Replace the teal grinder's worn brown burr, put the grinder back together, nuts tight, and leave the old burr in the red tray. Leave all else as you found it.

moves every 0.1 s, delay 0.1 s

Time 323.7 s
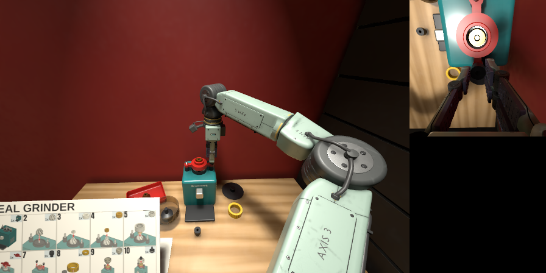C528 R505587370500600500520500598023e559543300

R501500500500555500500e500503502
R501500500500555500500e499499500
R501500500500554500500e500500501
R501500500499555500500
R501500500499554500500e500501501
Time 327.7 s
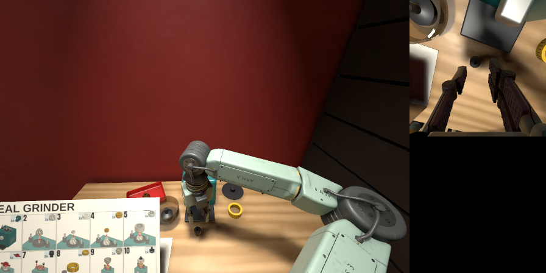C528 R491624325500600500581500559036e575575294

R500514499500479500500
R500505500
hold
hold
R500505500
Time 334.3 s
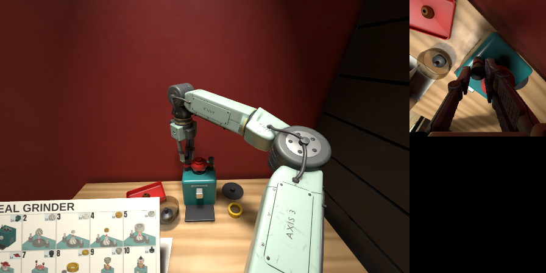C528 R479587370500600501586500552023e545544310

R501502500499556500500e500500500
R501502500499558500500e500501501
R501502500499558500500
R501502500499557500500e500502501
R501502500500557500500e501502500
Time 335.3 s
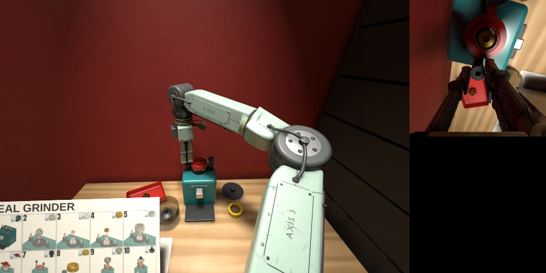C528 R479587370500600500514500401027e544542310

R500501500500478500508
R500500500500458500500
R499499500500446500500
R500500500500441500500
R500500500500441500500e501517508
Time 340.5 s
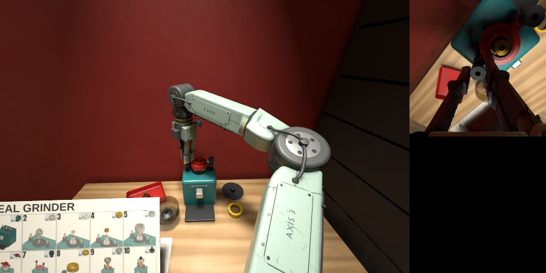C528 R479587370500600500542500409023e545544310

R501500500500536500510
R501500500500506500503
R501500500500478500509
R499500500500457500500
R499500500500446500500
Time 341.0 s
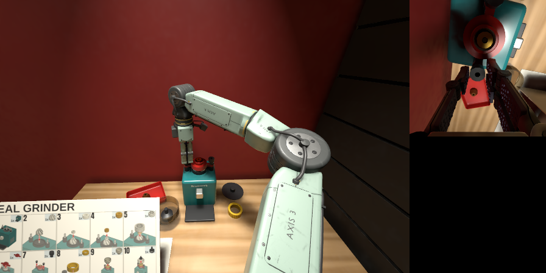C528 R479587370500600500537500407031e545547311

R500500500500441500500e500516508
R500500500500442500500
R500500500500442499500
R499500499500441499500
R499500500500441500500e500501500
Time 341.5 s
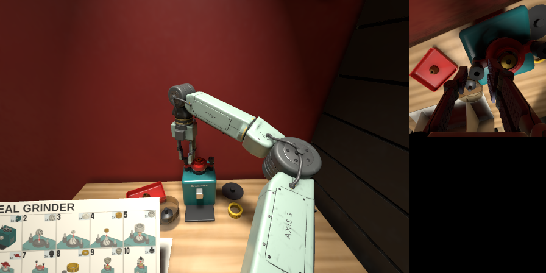C528 R479587370500600500600500490032e545554315

R500500500500442500500
R501499500500441500500e500500500
R500500500500441500500e500498499
R500500500500442500500
R500500500500441500500e500500500
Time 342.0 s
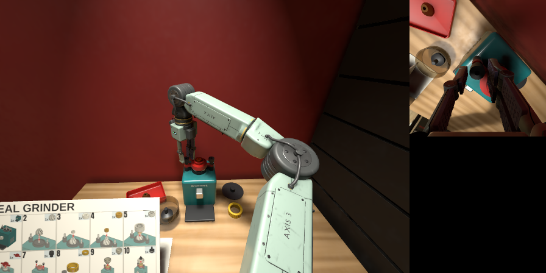C528 R479587370500600500554500584032e545553315

R500501500500441500500e500497499
R500500500500441500500
R500500500500442500500e500499500
R500500500500441500500
R500499500500441500500e499503502
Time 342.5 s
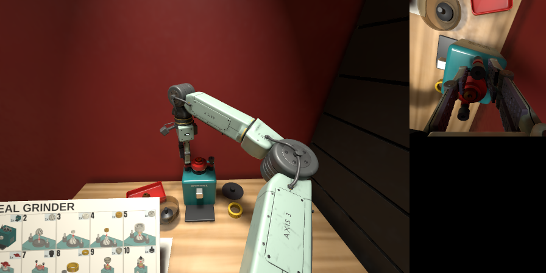C528 R479587370500600500448500586032e545554315

R500500500500441500500e499497499
R500500500500442500500
R500500500500444500495e500504502
R500500500500451500500e500498500
R500500500500465500485e500492497
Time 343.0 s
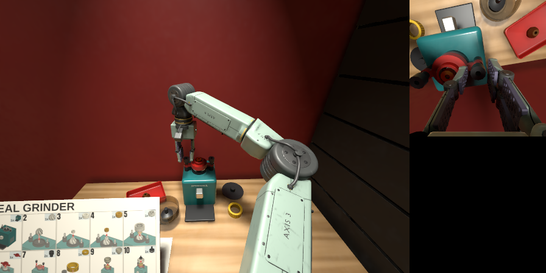C529 R479587370500600500401500487028e545554315

R500500500500493500500
R501500500500522500500
R501500500500543500500
R501500500500555500492
R500500500500559499500
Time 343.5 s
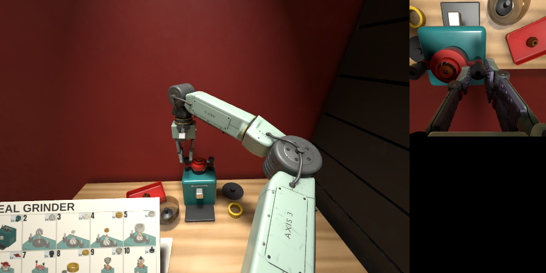C528 R479587370500600500402500518023e545549313

R501500500500560499500
R501500500500560500500
R501500501500559500500e499494497
R501500501500560499500e499497499
R501500501500558499500e500502501
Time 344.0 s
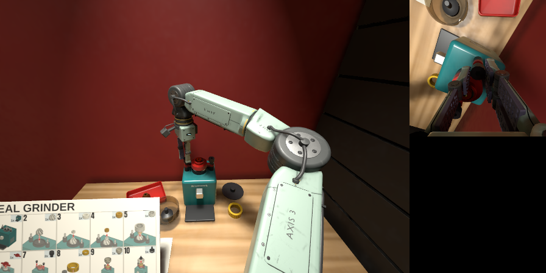C528 R479587370500600500473500596023e545544311

R501500500500559500500
R501500500500558500500e500500500
R501500500500560500500e499500501
R501500500500560500500e499501501
R501500500499560500500e499499500
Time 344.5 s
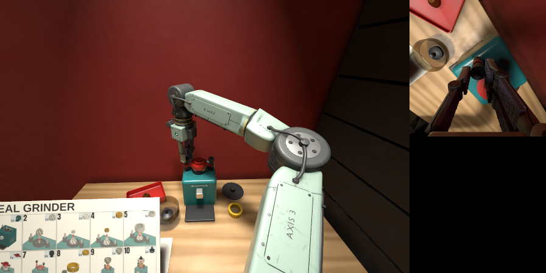C528 R479587370500600500574500567023e545544310

R501500500499559500500e500501501
R501500500500559500500e500501501
R501500500500560500500e500499499
R501500500500559500500e500501500
R501500500500559500500e500501501
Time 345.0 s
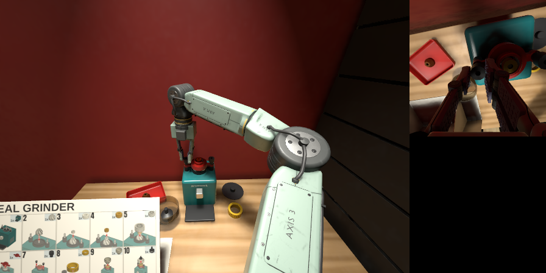C528 R479587370500600500593500464023e545544310

R501500500500559500500e501502501
R501500500500558500500
R501500500500549500500e500499499
R501500500500539500500e501505502
R501500500500522500500
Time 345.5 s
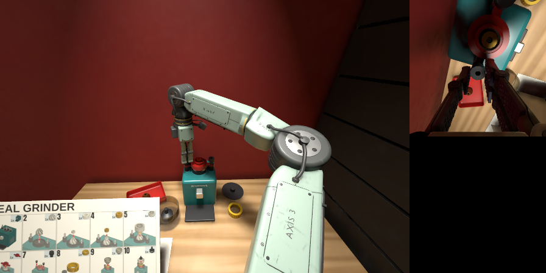C528 R479587370500600500520500402023e545544311

hold
R501500500500501500500
hold
R501500500500497500510
R501500500500485500503
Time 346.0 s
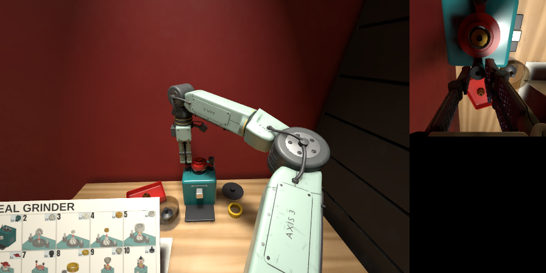C528 R479587370500600500508500400024e545544311

R501500500500470500508
R499500500500455500500
R499500500500445500500
R500500500500442500500
R500500500500441500500e500516507
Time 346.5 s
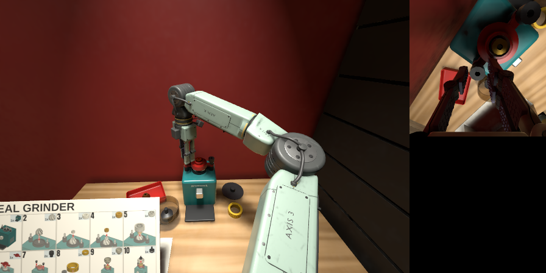C528 R479587370500600500585500448032e545550313

R499500500500441500500
R500500500500440500500e499503502
R500500500500440500500
R500500500500441500500e499503502
R500500500500442500500e500496499
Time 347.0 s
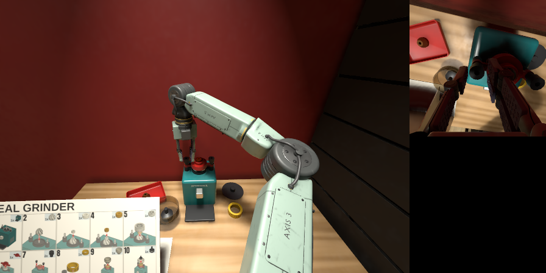C528 R479587370500600500590500543032e545554315

R500500500500441500500
R500500499500441500500e500503501
R500501500500440500500e500498499
R501500500500441500500
R500499500500442500500e499501501
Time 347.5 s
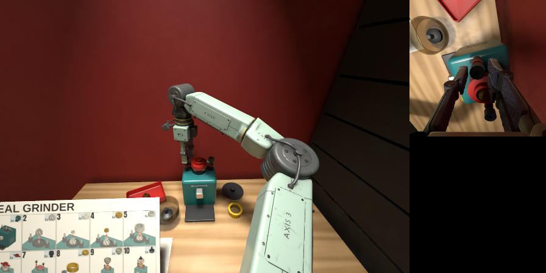C528 R479587370500600500502500600032e545554315

R499500500500441500500e500496498
R500500500500440500500
R500499500500440500500e501502500
R500500500500440500500e500498499
R500500500500441500500
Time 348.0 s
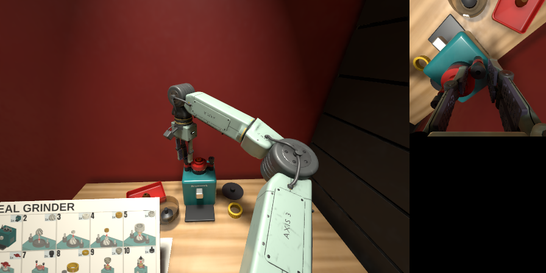C528 R479587370500600500411500546032e545553314

R500500500500443500495e500503501
R500500501500451500500
R500500500500465500486
R500500500500492500500
R501500500500520500500
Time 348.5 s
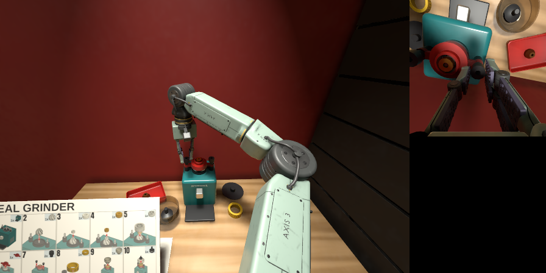C528 R479587370500600500401500483024e545555315

R501500500500539500500
R500500500500550500492
R500500500500555500500
R500500500500554500500
R501500500500555500500e499484493
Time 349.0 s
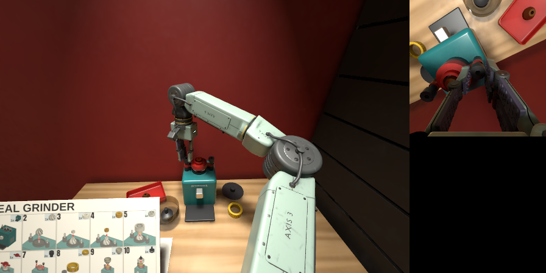C528 R479587370500600500428500570023e545550313

R501500500500555500500
R501500500500555500500
R500500500500555500500e499493497
R500500500500555500500e499498500
R501500501500555500500e499498500
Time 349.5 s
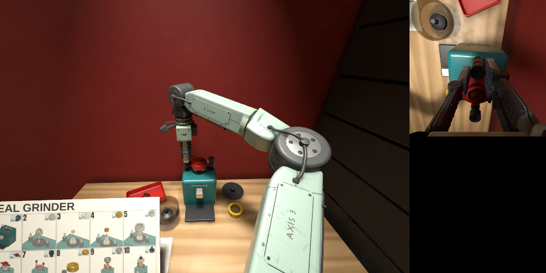C528 R479587370500600500523500597023e545544310

R501500501500555500500e499501502
R501500501499554500500
R501500501499555500500e500502501
R501500501500555500500
R501500501500555500500e500501501
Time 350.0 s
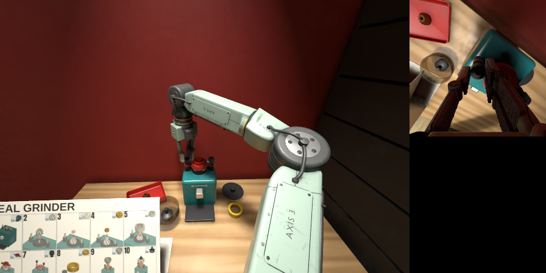C528 R479587370500600500595500532023e545544310

R501500501500554500490e501503501
R501500501500555500500e500500500
R501500500500555500500e500502501
R501500500500555500500
R501500500500553500500e500501501
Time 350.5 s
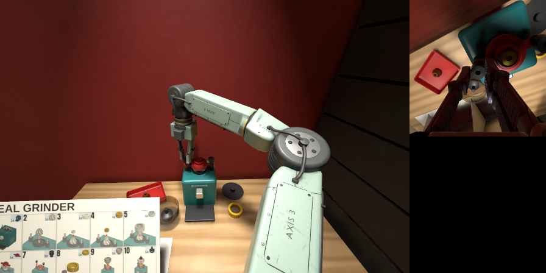C528 R478587370500600500582500443023e545543310

R501500500500554500500e500501501
R501500500500554500500e500501501
R501500500500549500500e501503501
R501500500500541500500
R501500500499535500500
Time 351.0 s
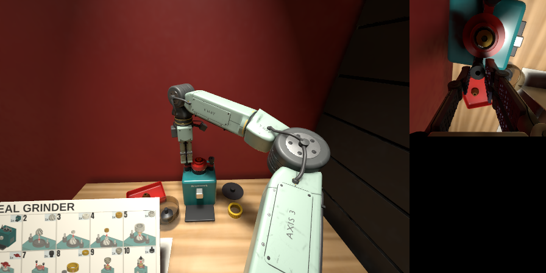C528 R479587370500600500500500400023e545544310

R501500500499527500500
R500500500500516500500
R500500500
hold
hold
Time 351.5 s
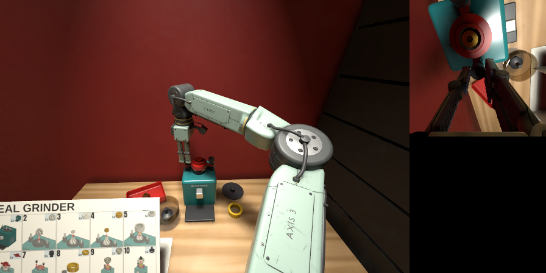C528 R479587370500600500481500402023e544542309

R500499500500501500513
hold
R501498500
R500496500
R500490500
R502485499500498500512
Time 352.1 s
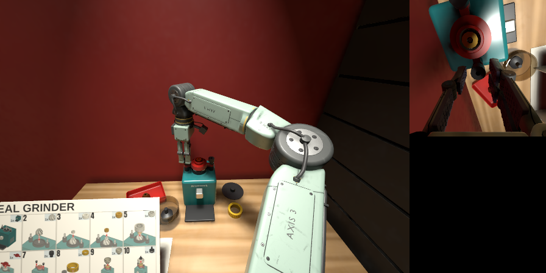C528 R479585370500600500480500402036e544541309

R511486494500494499500
R523490489500491499520
R536494483500489500500e530503481
R546497479500489500516e539507474
R553499477499489500500
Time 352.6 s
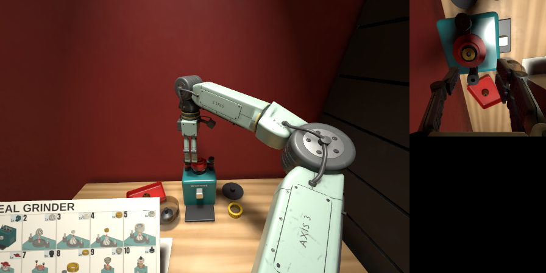C528 R491580364500600501494501400060e556541300

R553500476499489500500
R553502476499488500500
R551506476499488500500
R547518479499488500500e532522469
R540531482499489500500e528527474
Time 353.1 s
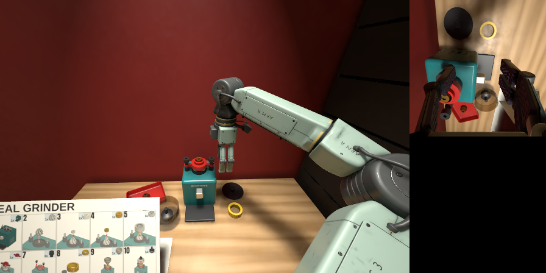C528 R521583350500600501518501402071e575548282

R527544488499489500500e522530482
R514552494500489499500e516531490
R505556497500488499500e512533496
R501556499500489500500
R500554500500489500500
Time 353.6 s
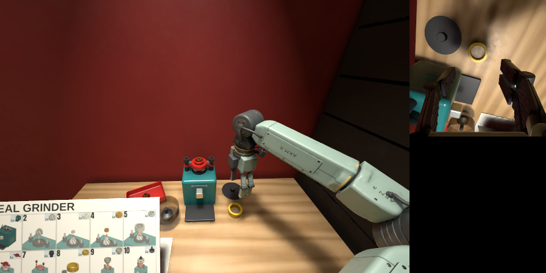C528 R529611347500600500539500408071e584565276

R500550500500489500500
R500538500500491500500
R500526500500493500500
R499512500500496500500
R500504499
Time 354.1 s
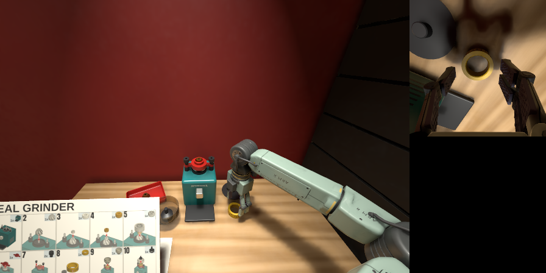C528 R529630347500600500553500415071e586575276

hold
hold
R500507500
R500515500
R500518500
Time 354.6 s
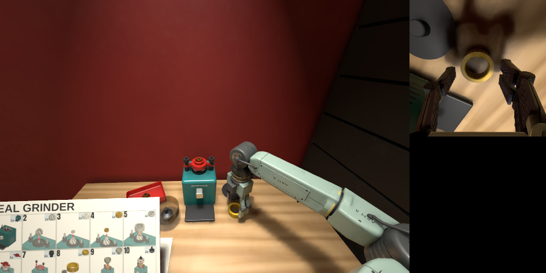C528 R529633346500600500553500415071e586576276

R501515500500500500481
R501509500
R500504500
hold
R500500500
